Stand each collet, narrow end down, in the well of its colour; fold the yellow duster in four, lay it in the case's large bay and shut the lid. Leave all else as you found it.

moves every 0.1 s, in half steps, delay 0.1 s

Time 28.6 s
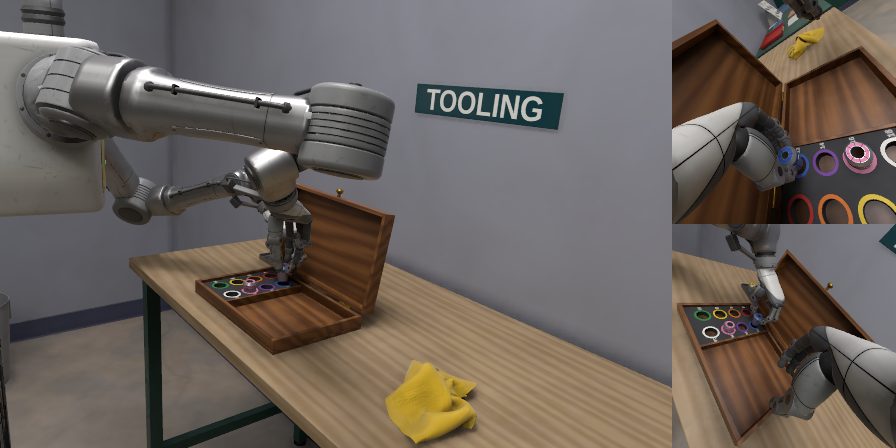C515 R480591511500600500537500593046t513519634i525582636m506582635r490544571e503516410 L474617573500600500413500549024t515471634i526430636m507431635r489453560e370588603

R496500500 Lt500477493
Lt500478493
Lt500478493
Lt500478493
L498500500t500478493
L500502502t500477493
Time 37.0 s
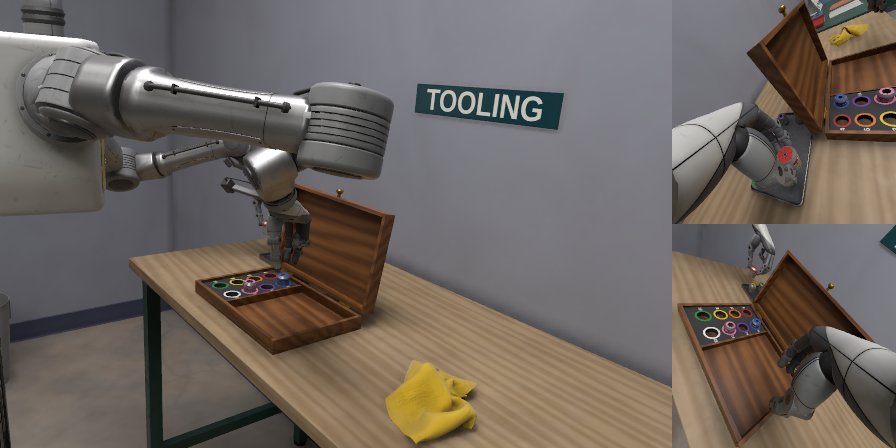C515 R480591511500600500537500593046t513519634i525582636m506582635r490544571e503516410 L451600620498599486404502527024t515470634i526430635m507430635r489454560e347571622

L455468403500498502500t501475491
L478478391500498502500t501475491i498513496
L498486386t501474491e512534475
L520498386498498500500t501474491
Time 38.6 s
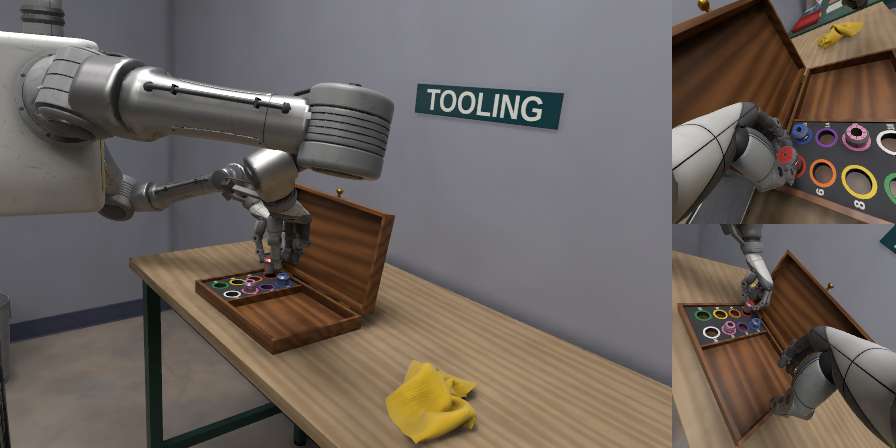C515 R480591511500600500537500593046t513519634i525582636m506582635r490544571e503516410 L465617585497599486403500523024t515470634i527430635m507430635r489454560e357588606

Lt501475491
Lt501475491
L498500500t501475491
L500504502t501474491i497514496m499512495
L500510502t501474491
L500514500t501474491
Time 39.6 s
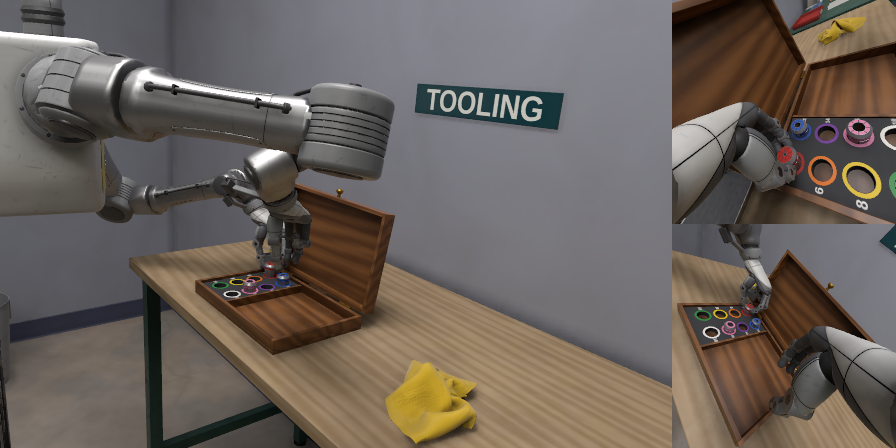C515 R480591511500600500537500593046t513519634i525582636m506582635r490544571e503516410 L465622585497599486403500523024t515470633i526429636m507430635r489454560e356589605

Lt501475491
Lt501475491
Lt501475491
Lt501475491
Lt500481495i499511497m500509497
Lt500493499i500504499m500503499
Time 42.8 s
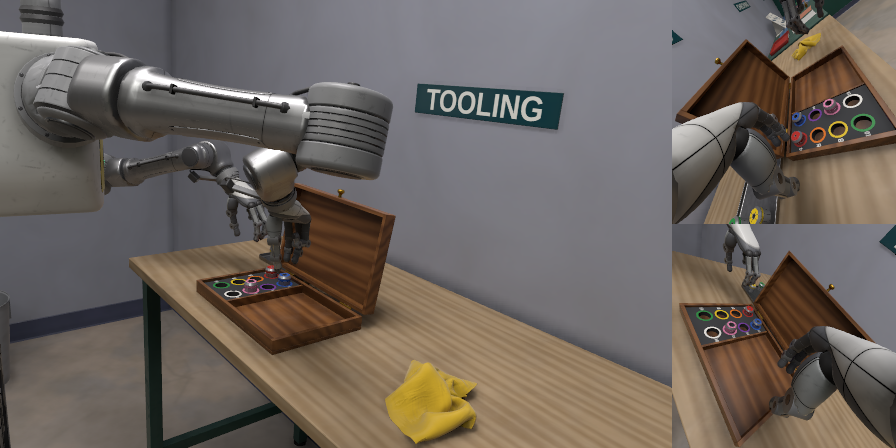C515 R479591511500600500537500593046t513519634i525582636m506582635r490544571e503516410 L447604603511599505415506552058t513486634i526413636m507412636r489456571e336570621

L537506598506516500500
L557510588506516502500
L572514577504516502500
L586516556502514504500
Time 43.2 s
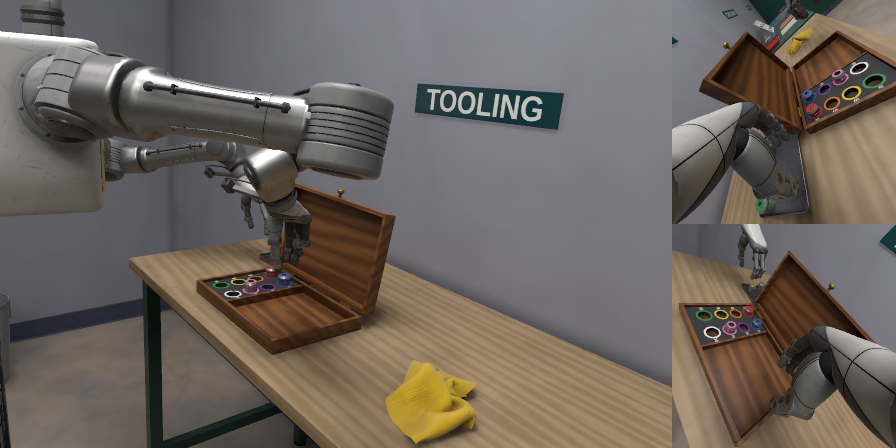C515 R480591511500600500537500593046t513519634i525582636m506582635r490544571e503516410 L458606625511599507423504564058t513486634i526413636m507412636r489456571e349564626

L595518537502514506500
L603518511500514506500
L603518488498516506500
L600518465497516508500
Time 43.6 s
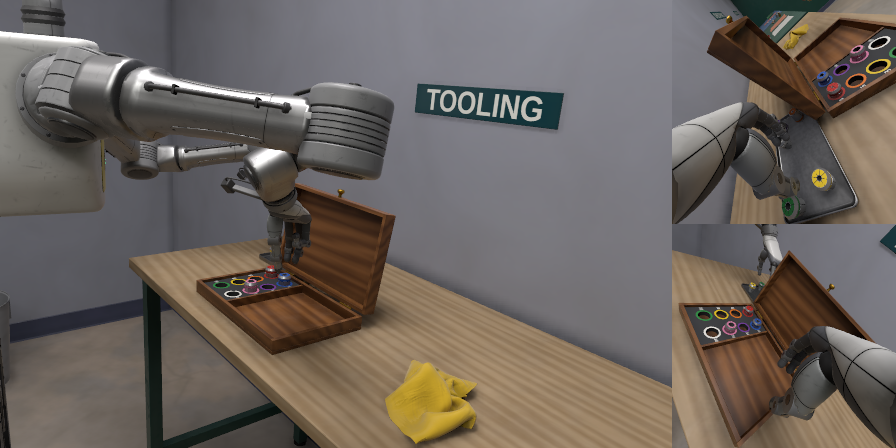C515 R480591511500600500537500593046t513519634i525582636m506582635r490544571e503516410 L476610629508600505429502571058t513486634i526413636m507412636r489456571e375562625

L591518451495516510500
L561522457495514510500
L526524474497510508500
L505516490
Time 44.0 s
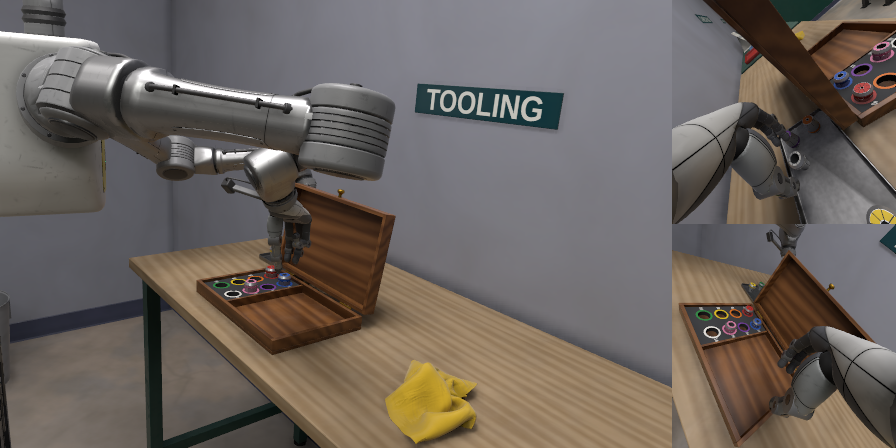C515 R480592511500600500537500593046t513519634i525582636m506582635r490544571e503516410 L492615621501600500437500578058t513486634i526413636m507412636r489456571e395560618

L498504498
hold
hold
hold
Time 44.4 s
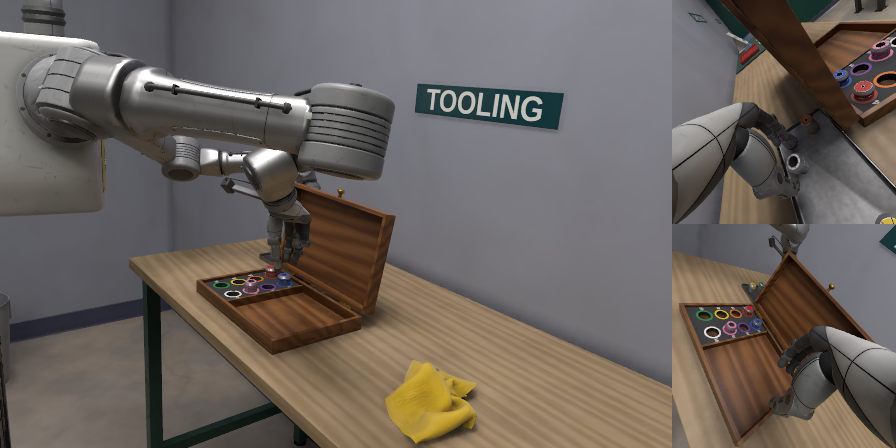C515 R480591511500600500537500593046t513519634i525582636m506582635r490544571e503516410 L492617621500600500438500579058t513486634i526413636m507412636r489456571e396560617

hold
L498500498
L498500498
hold
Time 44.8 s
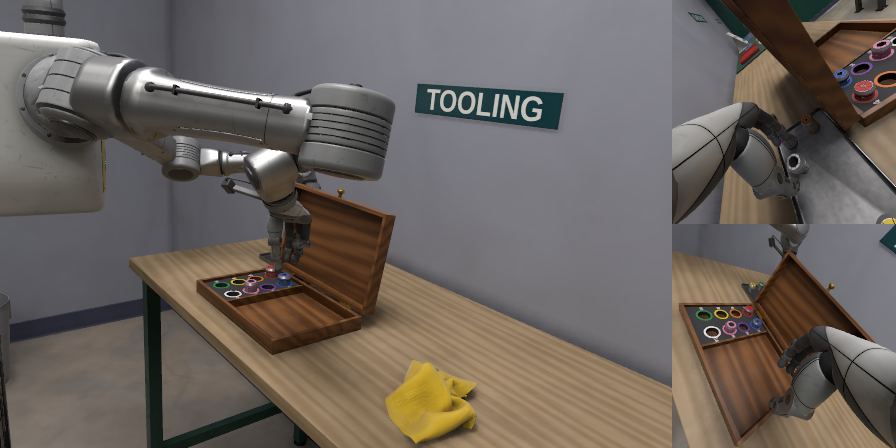C515 R480591511500600500537500593046t513519634i525582636m506582635r490544571e503516410 L493617621500600500438500579058t513486634i526413636m507412636r489456571e396560617

hold
L500510500t500498501i500502500m500502500
L500522500t501495501i500505500m500506500
L500530500t501492501i500508500m500509500
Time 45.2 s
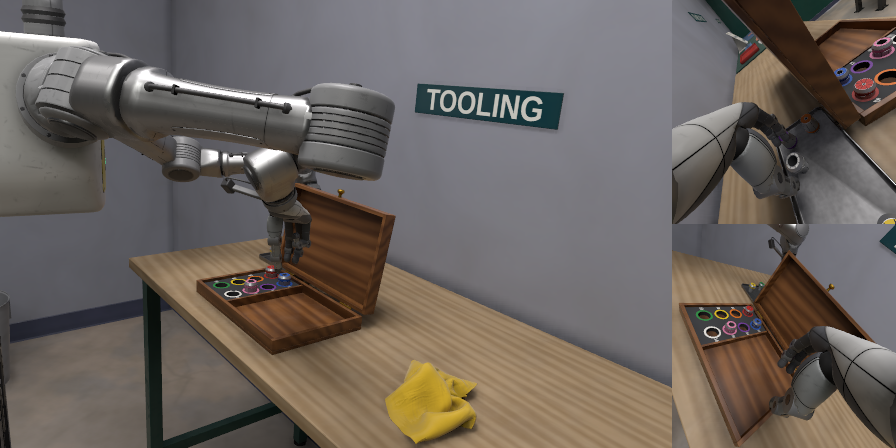C515 R480591511500600500537500593046t513519634i525582636m506582635r490544571e503516410 L493619621500600500438500579054t513484634i526415636m507414636r489456571e397561616

L498530500t502490500i500510500m500510500
L498522498t502489500i500511500m500510500
L498512498t502489500i500511500m500510500
Lt501491500i500506500m500505500
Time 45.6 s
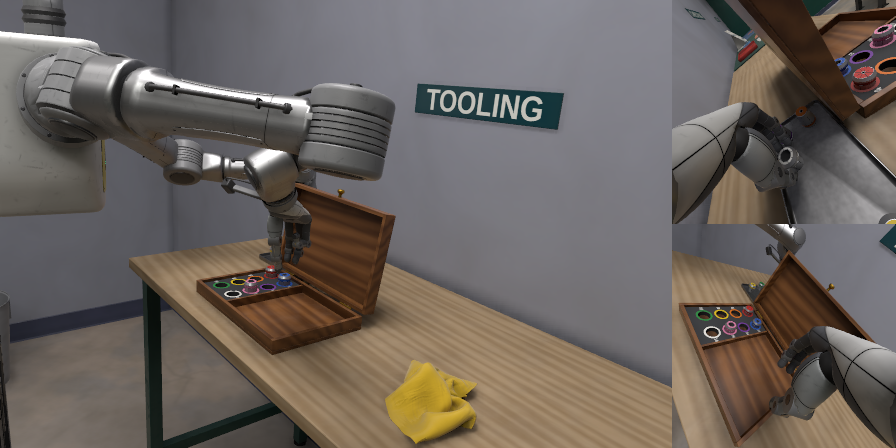C515 R480591511500600500537500593046t513519634i525582636m506582635r490544571e503516410 L493624621500600500438500579028t515472635i526428636m507428636r489456571e398562615

Lt500500499i500502500
Lt501488497i499507498m500505498r500500499
Lt502477492i498512496m500510495r500500497
Lt503470489i497515495m500513494
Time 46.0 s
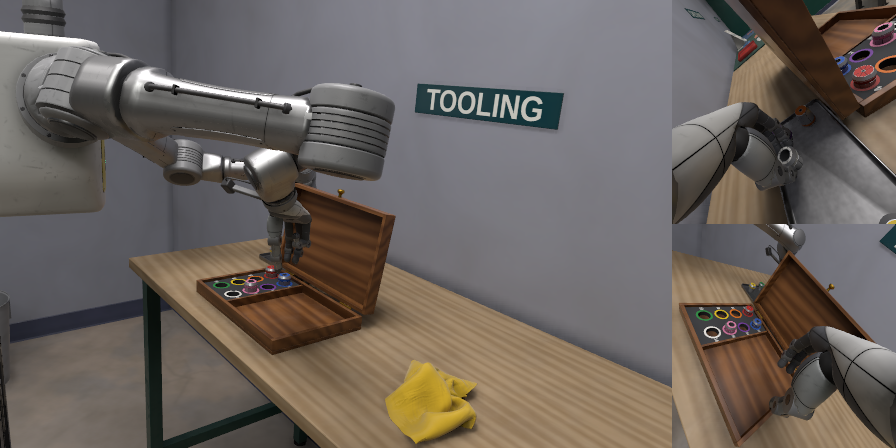C515 R480591511500600500537500593046t513519634i525582636m506582635r490544571e503516410 L493625621500600500438500579025t515470634i526429636m507430635r489456570e398562615

L496494498t503471490i497515495r500500497
L496474498t502474491m499512496r500500497
L496450500498500500500t502479494i498513496m499509497r500500497
L488436505496502498500t502480494r500500497
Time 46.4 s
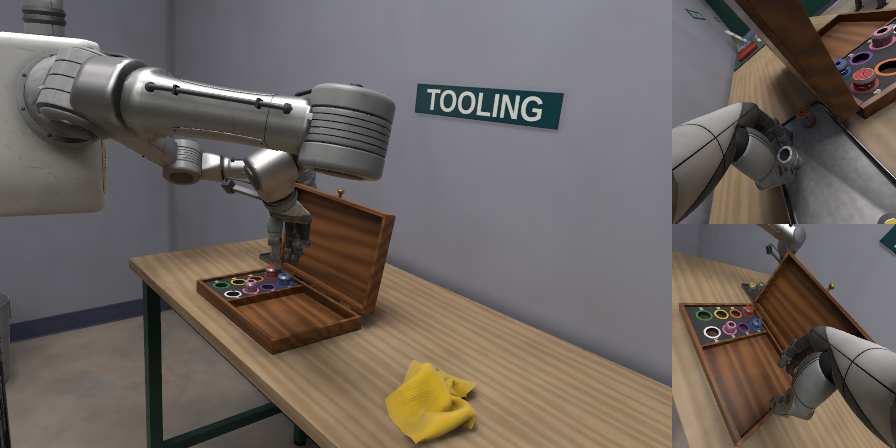C515 R480591511500600500537500593046t513519634i525582636m506582635r490544571e503516410 L493620621500600500438500579024t515470634i526429636m506431635r489456566e397561616

L475434514494506496500t502479493r500499497
L444444528492510497500t502477493i498514496m500510496r500499497
L417456540490510497500t502475492i498515496m500511496r500499497
L396470538490510497500t502474491i498516495
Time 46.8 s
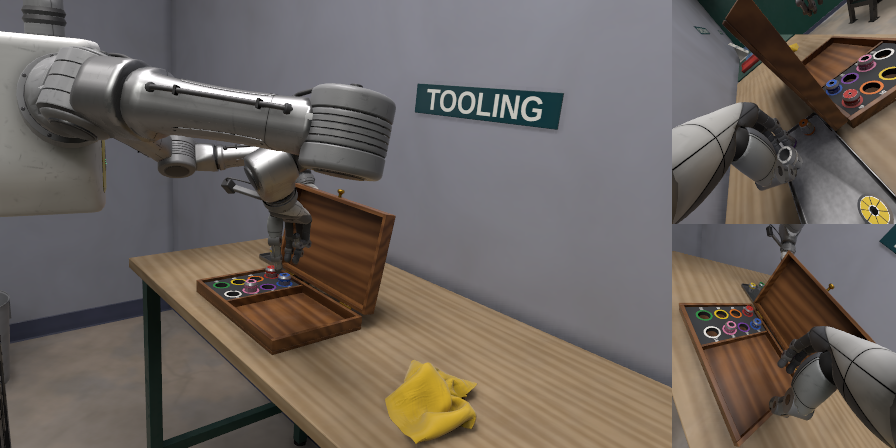C515 R480591511500600500537500593046t513519634i525582636m506582635r490544571e503516410 L483609626502600495443505582024t515470634i526429636m506431635r489455562e388558623

L390480526492510499500t502475491r500499498
L390490498494510498500t502475492i498515495
L396496470496508498500t501476492m500510496r500499499
L409502440496508500500t501476492
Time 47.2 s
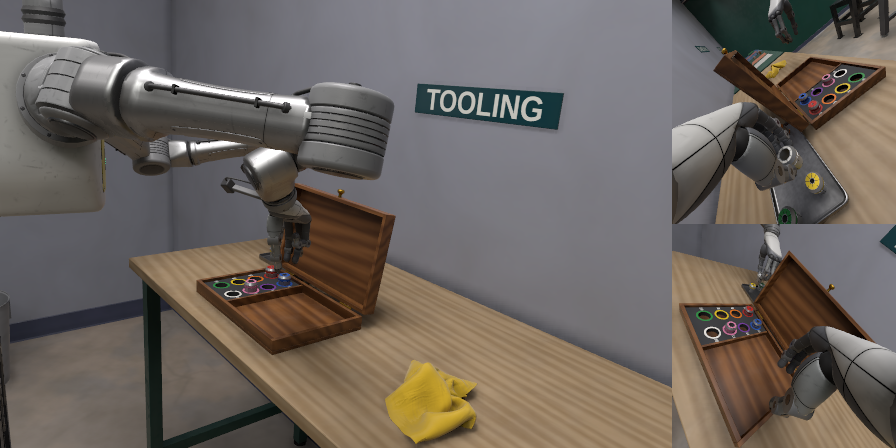C515 R480591511500600500537500593046t513519634i525582636m506582635r490544571e503516410 L461606627504600491448510585023t515470634i527429636m506431635r489454560e366561628

L426506417t501477492
L447508402498506502500t501477493i497514496m500509496e441518492
L460510393t501477493e457518489
L472508388500504500500t501477493
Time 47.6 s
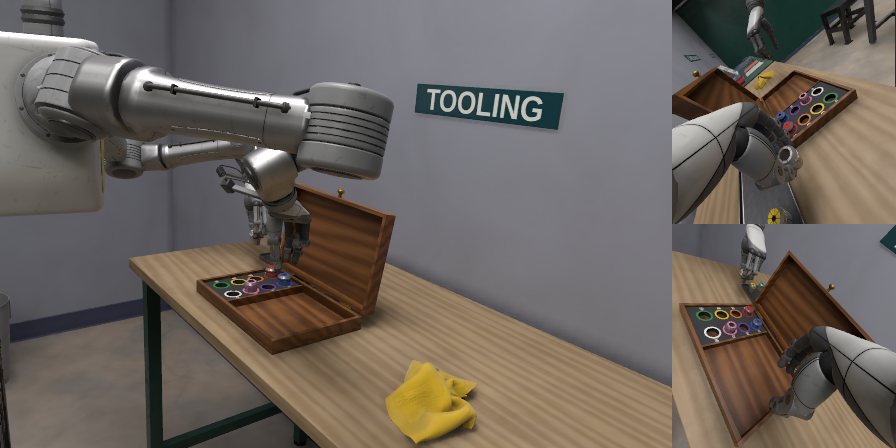C515 R480591511500600500537500593046t513519634i525582636m506582635r490544571e503516410 L449608608503600491451510587024t515470634i526429636m506431635r489454560e352564626

L480506385500504500500t501477493
L486502385500504500500t501477493
L490500384502502502500t501477493m500508497
L492500384502502502500t501477493i498513496
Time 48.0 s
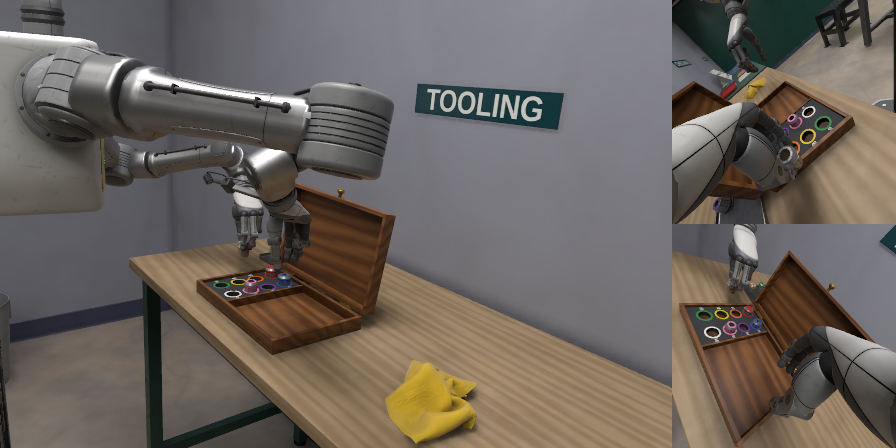C515 R480591511500600500537500593046t513519634i525582636m506582635r490544571e503516410 L446609585502600493453508588024t515470634i526429636m506431635r489454560e350570622

L496498386502502500500t501478493
L500498386504502500500t501478493
L502498388506502502500t501478493e545544463
L501504400506502502500t501478493e545544459
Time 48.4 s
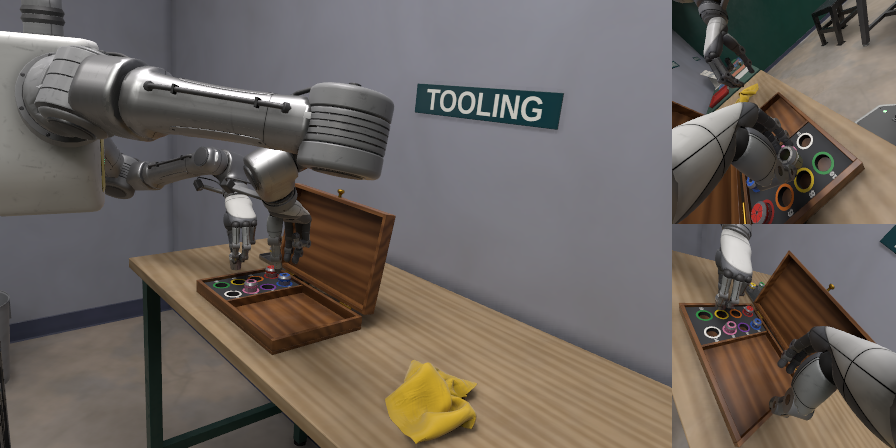C515 R480591511500600500537500593046t513519634i525582636m506582635r490544571e503516410 L446609561501600496454504589024t515470634i527429636m506431635r489454560e356578616

L500514418508502503500t501478493i497514496
L500530452t501478493
L499540482t501478493
L498530498t501478493
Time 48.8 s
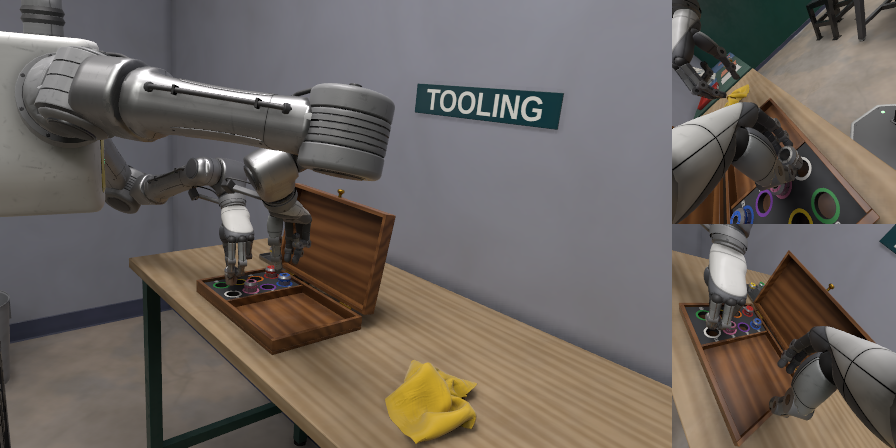C515 R480591511500600500537500593046t513519634i525582636m506582635r490544571e503516410 L446615550499600500455500589024t515470634i526429636m506431635r489454560e361584610

L496510502t501478493
Lt501478493
L498498500t500478493
Lt500478493
L502502504t500478493
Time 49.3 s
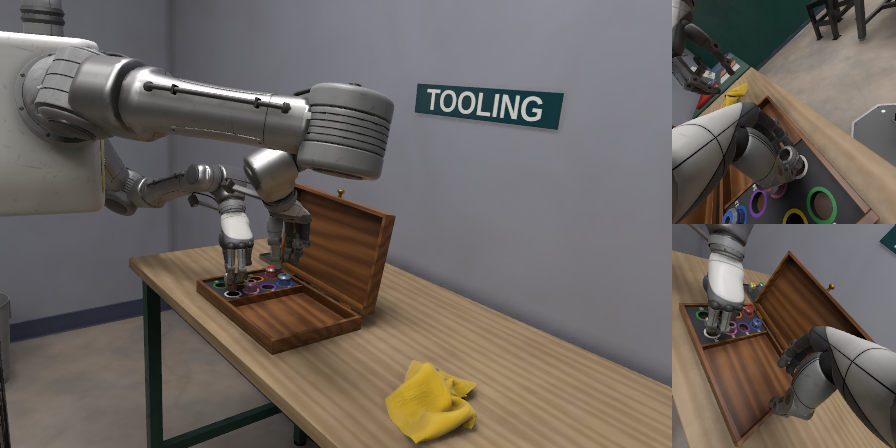C515 R480591511500600500537500593046t513519634i525582636m506582635r490544571e503516410 L446617550500600500455500589024t515470634i526429636m506431635r489454560e360584609

L507504508t500478493
L507508508t500478493
L502514502t500478493
L498518500t500478493
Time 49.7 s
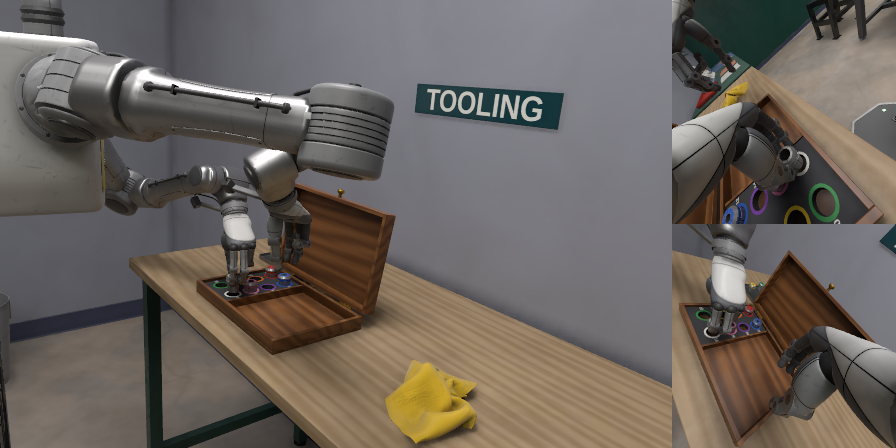C515 R480591511500600500537500593046t513519634i525582636m506582635r490544571e503516410 L448619552500600500455500589024t515470634i526429636m506431635r489454560e360585609

L496518498t500478493
L496514498t500478493
L498510500t500478493i498514495
L500504500t500478493
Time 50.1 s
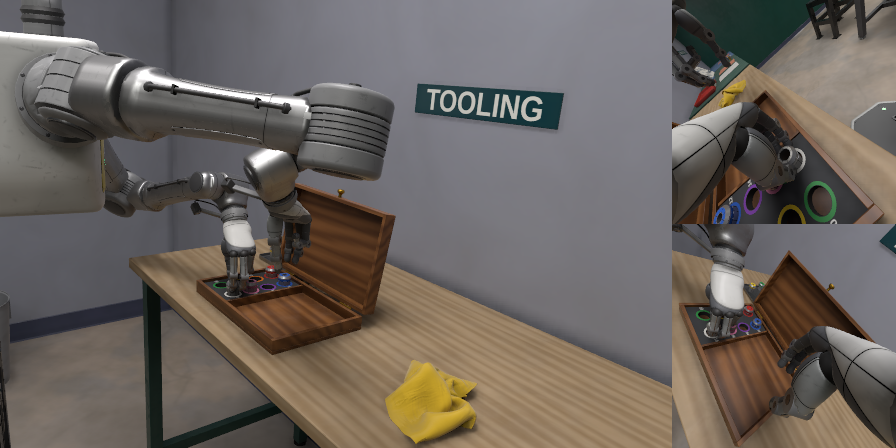C515 R480591511500600500537500593046t513519634i525582636m506582635r490544571e503516410 L447622551500600500455500589024t515470634i526429636m506431635r489454560e359585608

Lt500478493
Lt500477493
Lt500476493i497515496
Lt500482495i498511497m500507498
